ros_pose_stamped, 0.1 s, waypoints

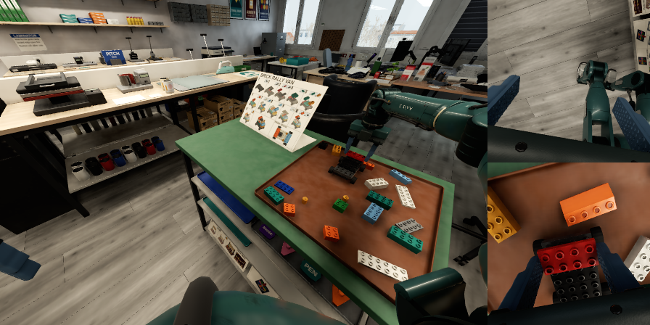R 528 -562 927, -1 -1 -100, -86 -52 1, 63. L 271 331 1023, 1 0 -100, 1 -100 0, 110. Base. Head -13 38. Camera 113 -19 1296, 77 -17 -62, -22 -98 0
right_pose: {position: {x: 0.5277, y: -0.5616, z: 0.9273}, orientation: {x: 0.870, y: -0.492, z: -0.001, w: 0.005}}
right_gripper: {position: 0.0627}
left_pose: {position: {x: 0.2714, y: 0.3314, z: 1.0232}, orientation: {x: 1.000, y: 0.004, z: 0.005, w: 0.002}}
left_gripper: {position: 0.1100}
base: {forward: 0.0000, left: 0.0000, turn_left: 0.000}
head: {pan: -0.219, tilt: 0.666}

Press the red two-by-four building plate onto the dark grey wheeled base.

right_pose: {position: {x: 0.5281, y: -0.5596, z: 0.9193}, orientation: {x: 0.871, y: -0.492, z: -0.001, w: 0.004}}
right_gripper: {position: 0.0528}
left_pose: {position: {x: 0.2711, y: 0.3315, z: 1.0234}, orientation: {x: 1.000, y: 0.000, z: 0.000, w: 0.000}}
base: {forward: -0.0005, left: -0.0002, turn_left: 0.000}
